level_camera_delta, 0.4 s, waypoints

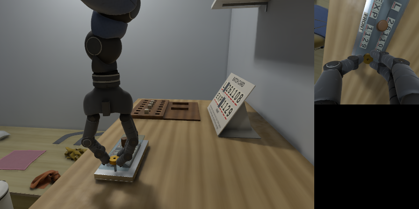R -114 258 446, 0 100 0, 99 0 12, 14, tips 0 -19 177, 15 18 177, -15 19 178. Base. Camera 1122, 0 27 96, 100 1 0

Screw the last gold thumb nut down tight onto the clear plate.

R500500501500518500486t500510496i500493498m500492497 B500500500
